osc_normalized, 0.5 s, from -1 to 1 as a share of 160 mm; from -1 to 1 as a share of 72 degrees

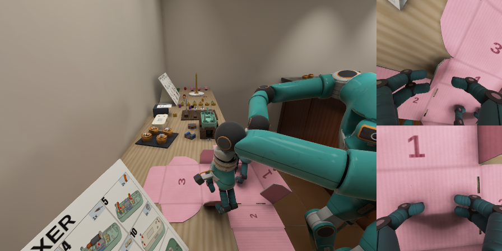R 561 -32 6, 26 -6 -96, 1 -100 7, 50, tips 0 -34 130, 12 33 132, -12 34 132. L 661 147 61, 8 -14 -99, 37 -92 16, 37, tips 0 29 130, 12 -28 130, -12 -23 127. Base. Camera 725 537 479, 4 -91 -40, -100 -3 -3

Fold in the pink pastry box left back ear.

[0.000, 0.000, 0.000, 0.000, 0.000, 0.000, 0.09, 0.000, 0.000, 0.000, 0.000, 0.000, 0.000, 0.000, 0.000, 0.000, 0.004, -0.127, 0.048, -0.001, 0.000, 0.024, 0.39, 0.000, 0.000, 0.000, 0.000, 0.000, 0.000, 0.000, -0.049, 0.024, 0.000, 0.000, 0.000]
